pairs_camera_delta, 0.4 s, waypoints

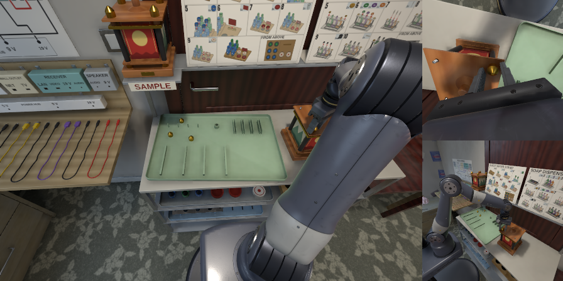R 383 -48 674, 0 62 78, -86 40 -32, 35. Base. Camera 691, 0 -62 -78

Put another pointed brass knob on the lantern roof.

position x=+0 y=+0 z=+0 rotation rx=+0.0 ry=-30.8 rz=-38.8 grip=+2 | base forward=+0 left=+0 turn_left=+0.0
